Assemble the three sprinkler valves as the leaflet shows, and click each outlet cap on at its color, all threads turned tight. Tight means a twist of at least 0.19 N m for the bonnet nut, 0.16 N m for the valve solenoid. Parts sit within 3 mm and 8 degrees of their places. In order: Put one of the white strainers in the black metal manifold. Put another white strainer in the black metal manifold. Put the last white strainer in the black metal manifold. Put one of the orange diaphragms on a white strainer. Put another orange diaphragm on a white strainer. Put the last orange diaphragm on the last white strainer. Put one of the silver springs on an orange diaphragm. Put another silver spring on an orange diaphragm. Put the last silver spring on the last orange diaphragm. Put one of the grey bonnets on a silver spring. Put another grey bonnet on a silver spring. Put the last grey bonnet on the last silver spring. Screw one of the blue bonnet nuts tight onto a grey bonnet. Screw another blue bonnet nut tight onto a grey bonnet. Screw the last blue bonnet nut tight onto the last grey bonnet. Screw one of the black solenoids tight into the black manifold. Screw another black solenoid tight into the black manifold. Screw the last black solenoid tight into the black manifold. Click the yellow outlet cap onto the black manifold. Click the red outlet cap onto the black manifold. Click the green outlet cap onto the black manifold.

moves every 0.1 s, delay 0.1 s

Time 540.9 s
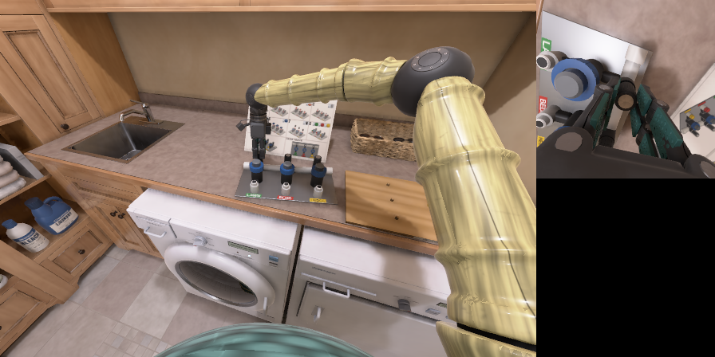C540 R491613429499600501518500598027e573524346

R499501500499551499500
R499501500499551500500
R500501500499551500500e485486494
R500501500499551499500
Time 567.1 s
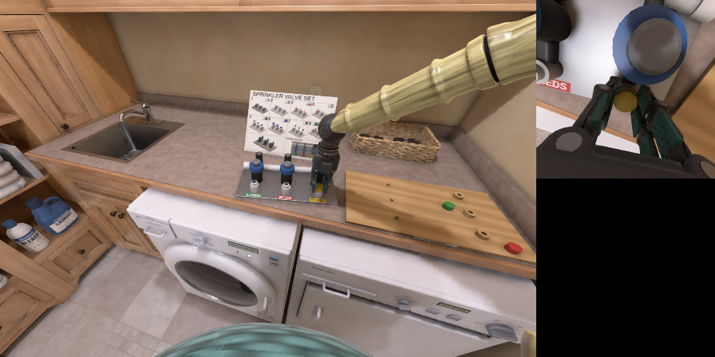C540 R549623387500600499599500488029e609493312

R499497500
hold
hold
R500497500501500500511
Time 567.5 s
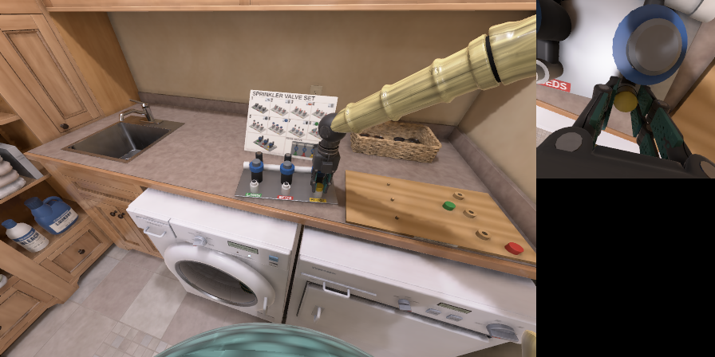C540 R549623387500600499599500488029e609493312

hold
R499498500
R499500500
R500496500
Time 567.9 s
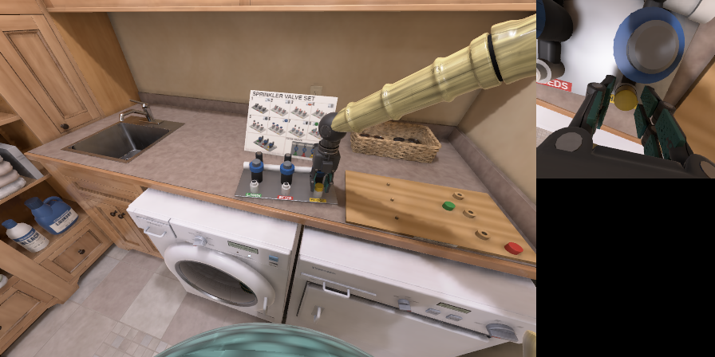C540 R549622387500600500599500488040e609493312

R500489500
R500479499
R499470500e505491487
R500465500e506490486
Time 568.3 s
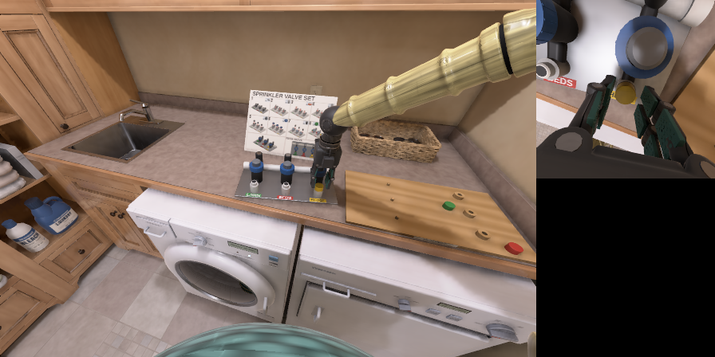C540 R549616387500600500599500488040e609491309

R501465500e504489485
R506468497500503500505e506489482
R516473492499509500500e510489477
R530479486499517500500e514487472
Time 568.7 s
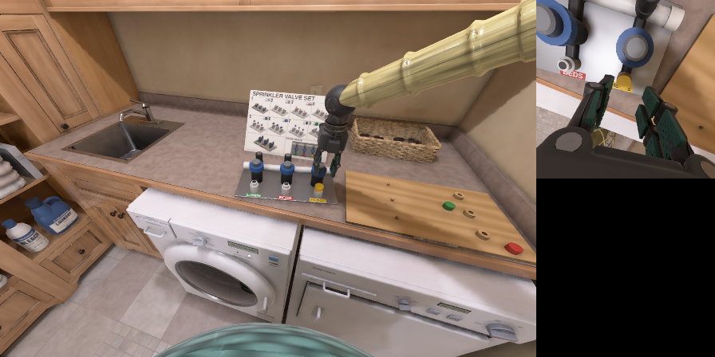C540 R551601386500600500599500485045e612486302

R542486482500523500500e517487467
R549492479500526499500e518488464
R550495477499527499500e517489464
R550496478499528499500e515490465
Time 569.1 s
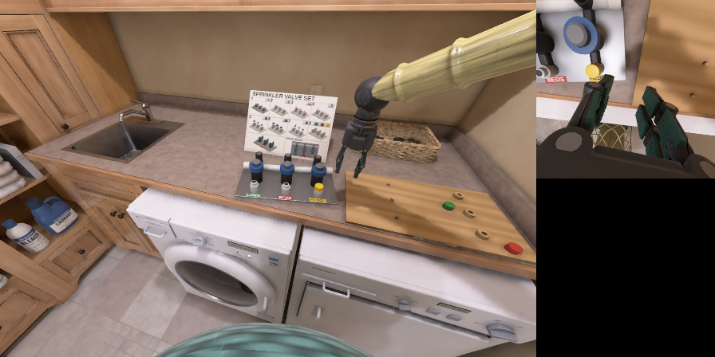C540 R569596378500600500588501452045e619481288

R550497478500528499500e513491466
R550499478500528499500
R551500477499528500500
R550501478499527500500e508494470
